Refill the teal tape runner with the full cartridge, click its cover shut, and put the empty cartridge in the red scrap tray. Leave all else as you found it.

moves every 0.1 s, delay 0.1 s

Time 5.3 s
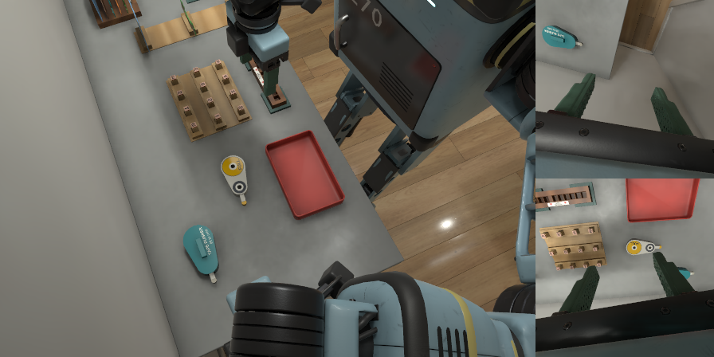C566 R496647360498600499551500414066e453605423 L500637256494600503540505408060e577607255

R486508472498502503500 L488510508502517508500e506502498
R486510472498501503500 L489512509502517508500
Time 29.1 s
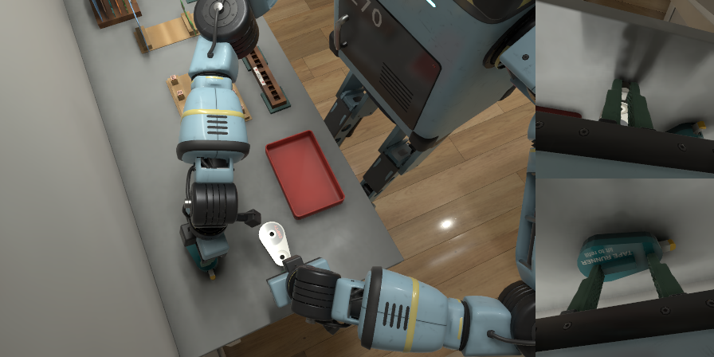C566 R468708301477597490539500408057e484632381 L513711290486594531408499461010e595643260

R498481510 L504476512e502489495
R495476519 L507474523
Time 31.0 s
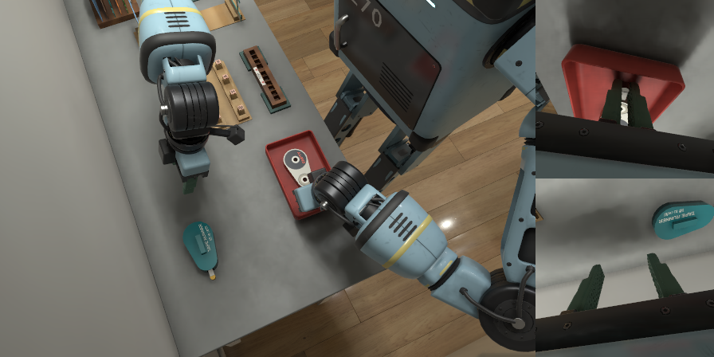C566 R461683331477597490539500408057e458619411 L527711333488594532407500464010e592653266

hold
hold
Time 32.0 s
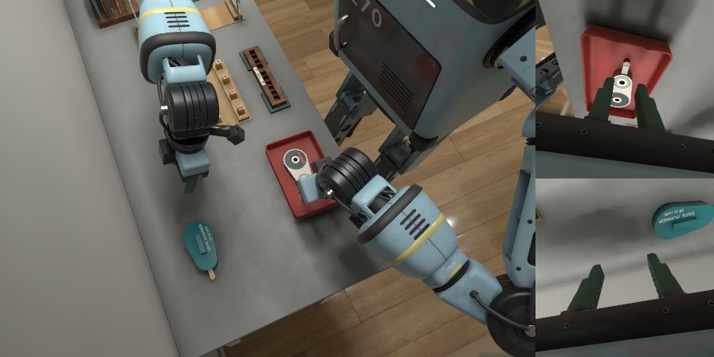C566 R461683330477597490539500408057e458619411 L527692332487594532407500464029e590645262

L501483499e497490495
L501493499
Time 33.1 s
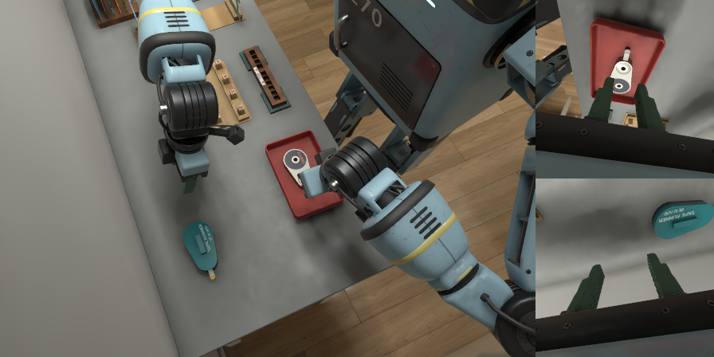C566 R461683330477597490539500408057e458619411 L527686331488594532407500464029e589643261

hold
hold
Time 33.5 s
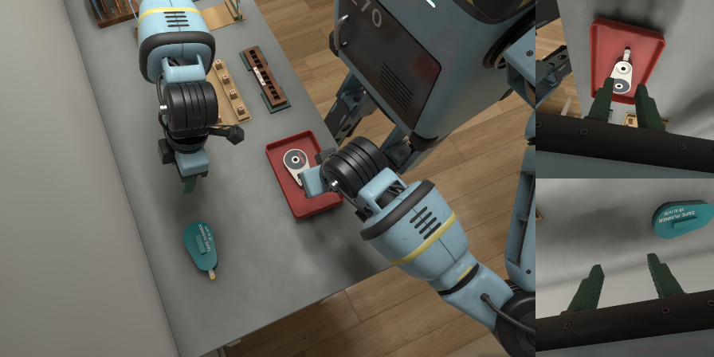C566 R461683331477597490539500408057e458619411 L527686331488594532407500464029e589643261

hold
hold
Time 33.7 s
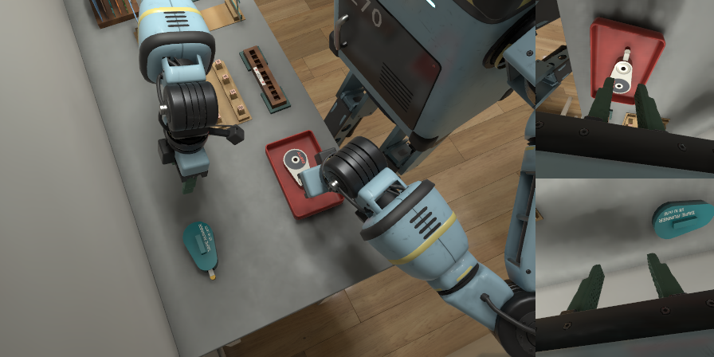C566 R461683331477597490539500408057e458619411 L527686331488594532407500464029e589643261

done
